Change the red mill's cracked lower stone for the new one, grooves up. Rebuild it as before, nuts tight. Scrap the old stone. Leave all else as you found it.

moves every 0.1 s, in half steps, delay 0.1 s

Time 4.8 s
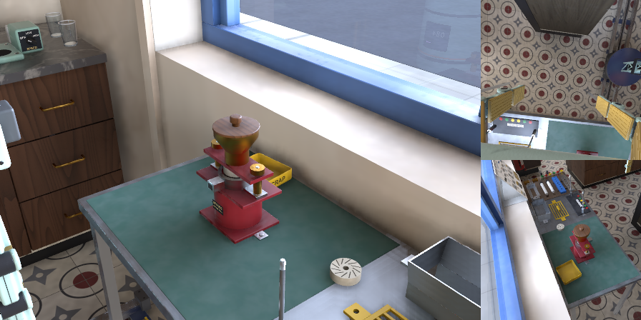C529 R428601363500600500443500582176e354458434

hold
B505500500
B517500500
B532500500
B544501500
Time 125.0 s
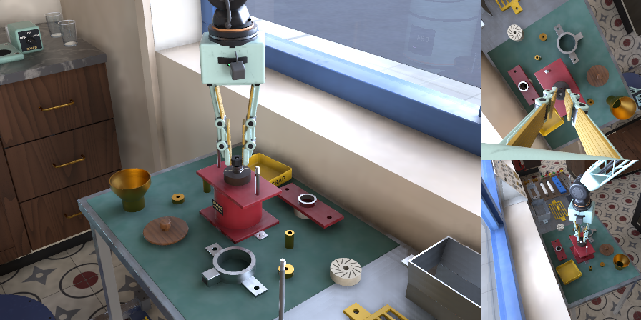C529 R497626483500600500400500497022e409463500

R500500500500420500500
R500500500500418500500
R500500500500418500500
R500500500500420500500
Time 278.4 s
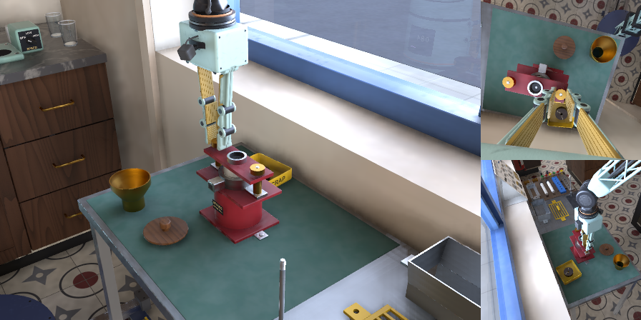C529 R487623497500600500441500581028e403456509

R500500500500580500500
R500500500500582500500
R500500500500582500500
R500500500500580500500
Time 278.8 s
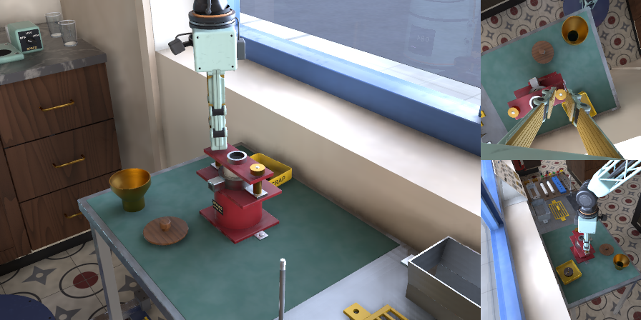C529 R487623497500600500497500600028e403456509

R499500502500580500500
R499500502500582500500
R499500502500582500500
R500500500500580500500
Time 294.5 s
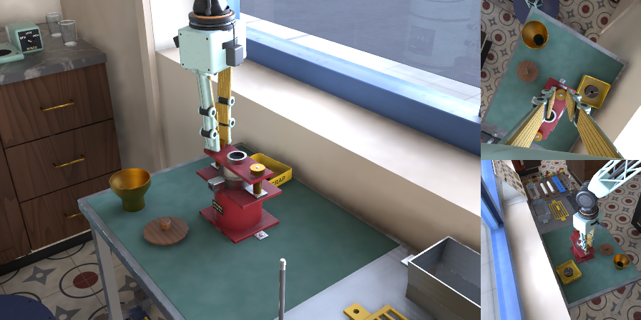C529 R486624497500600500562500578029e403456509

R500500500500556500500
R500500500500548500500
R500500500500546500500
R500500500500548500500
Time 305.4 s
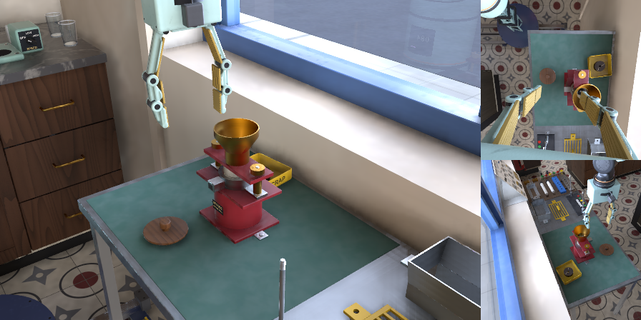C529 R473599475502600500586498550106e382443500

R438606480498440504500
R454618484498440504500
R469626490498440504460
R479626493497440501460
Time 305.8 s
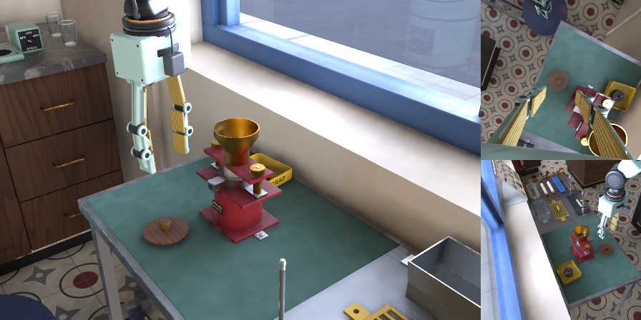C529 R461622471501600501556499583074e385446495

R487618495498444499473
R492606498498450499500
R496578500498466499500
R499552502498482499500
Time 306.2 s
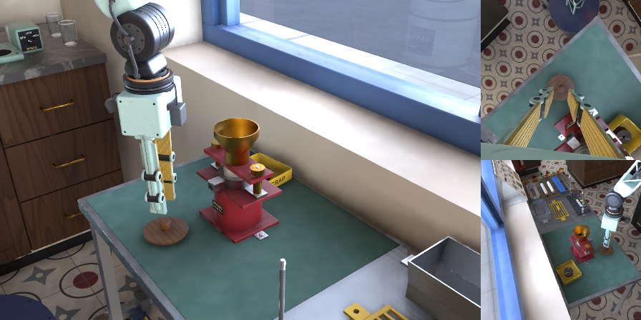C529 R458646470500600500520500598040e400458489

R500526500498492499500
hold
R500502500
hold
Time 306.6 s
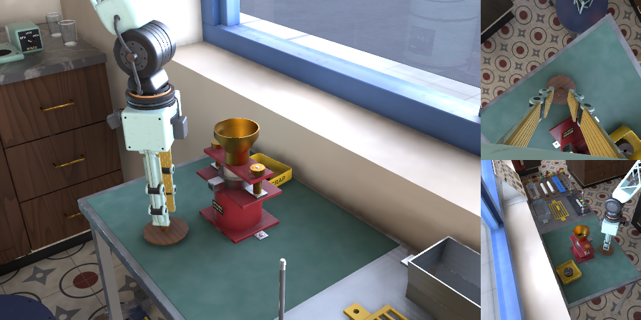C529 R458651470500600500514500599040e405462488

R500500500
hold
hold
hold
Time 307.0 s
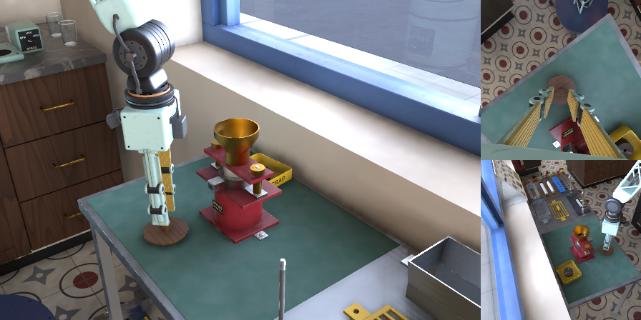C529 R458651470500600500514500599040e405462488

R500512500
R500524500
R501530498
R500526500
R500518500
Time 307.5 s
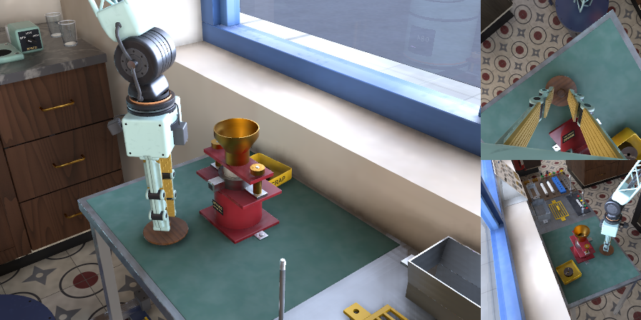C529 R458655470500600500514500599040e407465487

R500510500
hold
R500500500500500500460
hold
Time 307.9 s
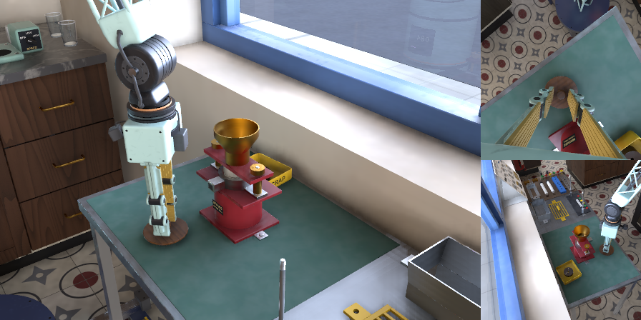C529 R458657470500600500514500599040e409467486

hold
hold
hold
hold
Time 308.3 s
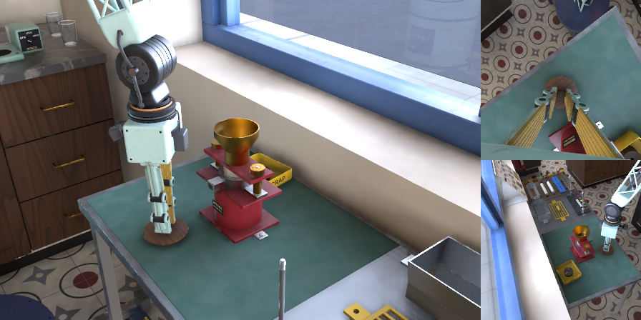C529 R458657470500600500514500599023e409467486

hold
hold
R500482500
R500458500
R500422500
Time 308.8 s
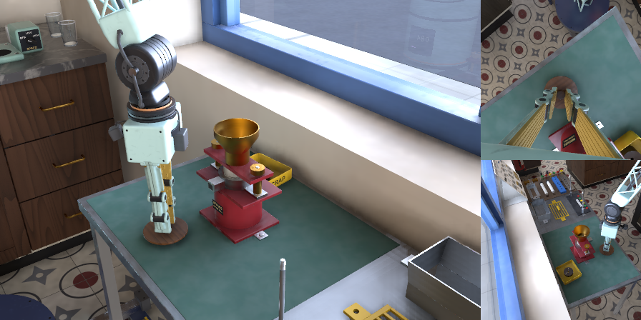C529 R458657470500600500514500599022e408466487

R500398500
R500380500
R504376502
R513376505
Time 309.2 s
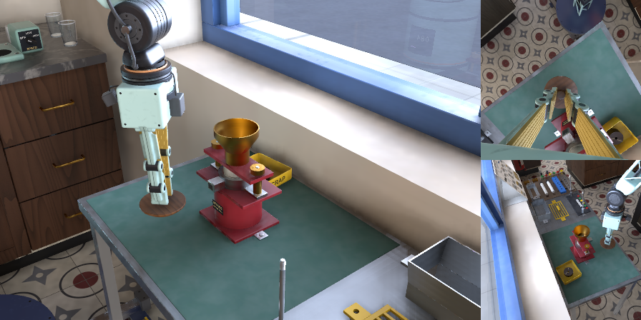C529 R458636470501600499514501599022e395453491

R525378509
R541386513
R558394518
R578408525
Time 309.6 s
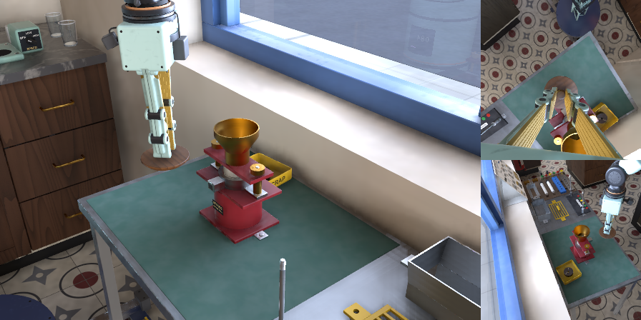C529 R463610472501600499514501599022e382443497

R593426531
R606454536
R609480535
R595506530
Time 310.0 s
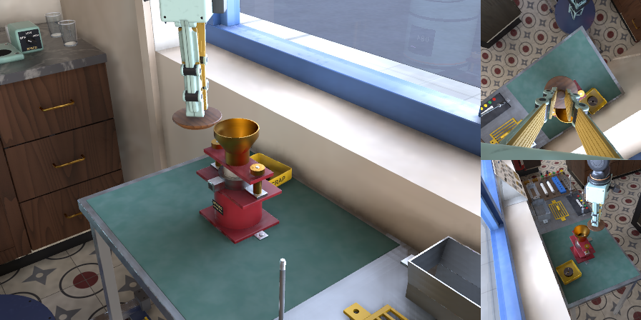C529 R481594478499600499514501599022e386445502

R570526523
R538536514
R515538506
R503530499
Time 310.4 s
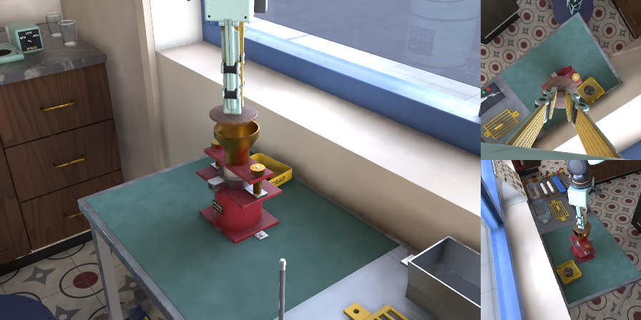C529 R496597483498600499514501599022e398453503

R500524500
R500516500
hold
hold
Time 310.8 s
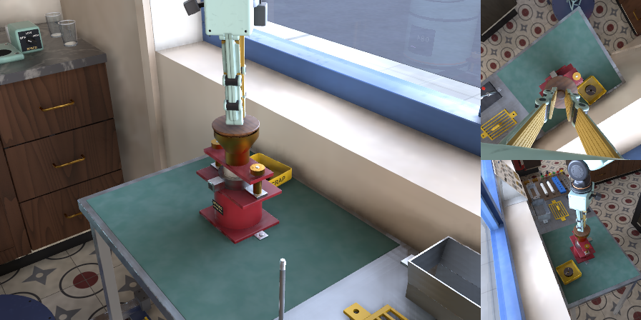C529 R497602483500600500514500599022e399454503

hold
R500502500
R500506500
hold
R500502500500500500518
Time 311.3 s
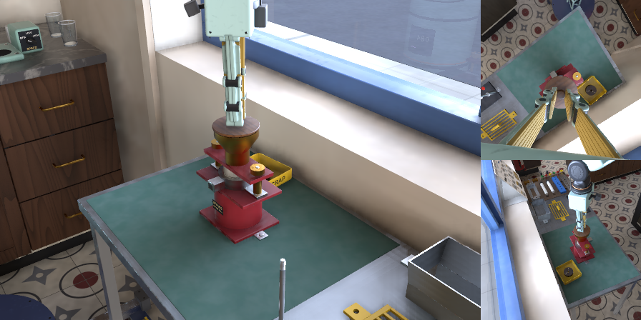C529 R497603483500600500514500599022e399454503

hold
R500502500
hold
hold
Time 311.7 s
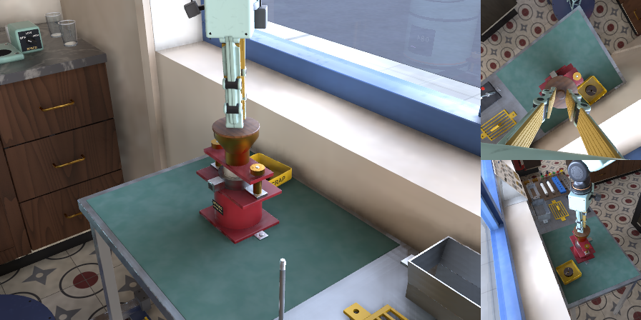C529 R497603483500600500514500599035e399455503

hold
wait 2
R500482500
R497462501
R490438501
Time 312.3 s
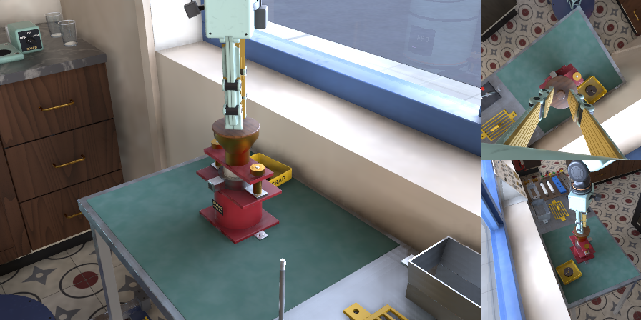C529 R497603483500600500514500599040e399454503

R479426505500500500520
R454426509
R431440512
R417458514
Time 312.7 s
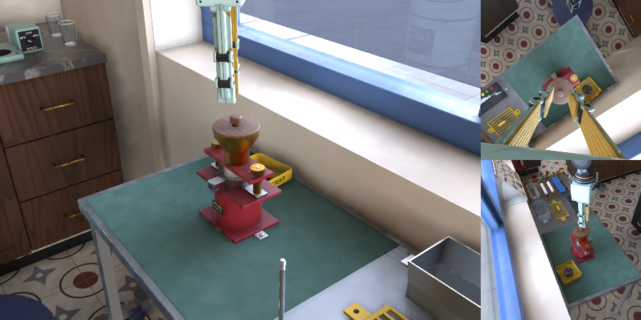C529 R492588484501600500514500599041e389447505

R409472516
R409484516
R414490514
R434496512
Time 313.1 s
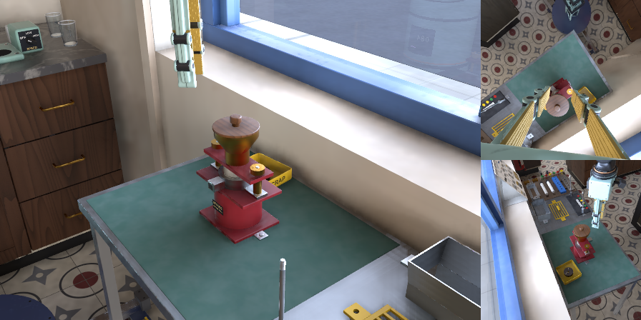C529 R473581487502600499514500599060e372436508

R454498509
R475500504
R489502503
R497502501
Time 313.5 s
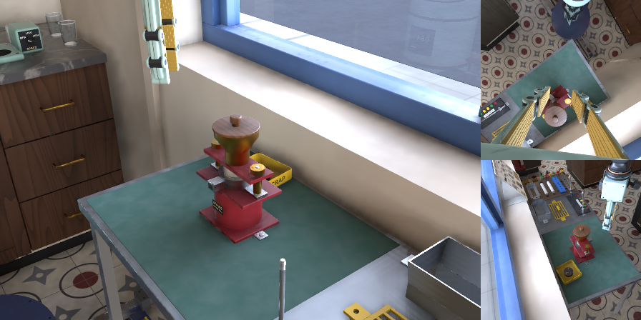C529 R463580489501600499514500599060e364432509

hold
hold
hold
hold
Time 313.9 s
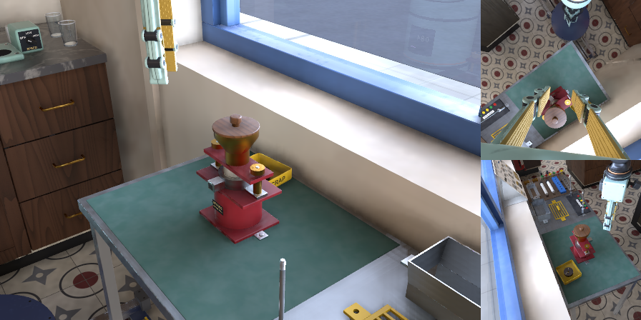C529 R462581489500600500514500599060e364432509

hold
hold
hold
hold
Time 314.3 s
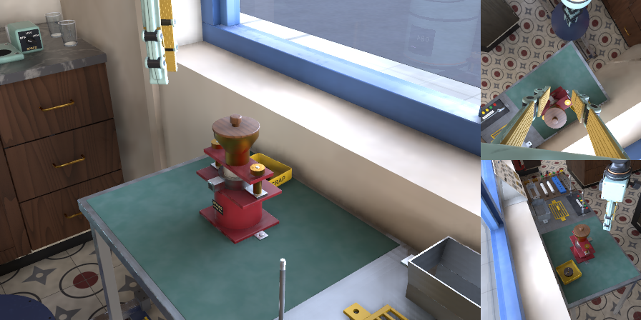C529 R462581489500600500514500599060e365433509

hold
hold
hold
hold
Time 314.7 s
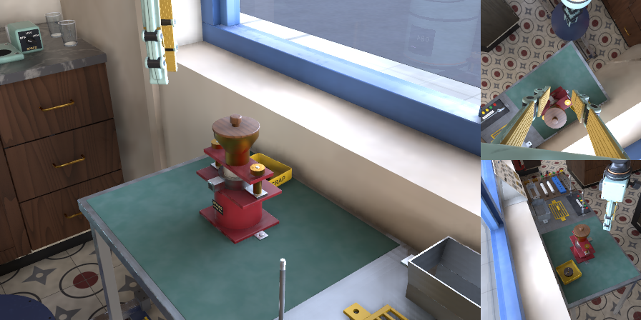C529 R462581489500600500514500599060e365433509

done
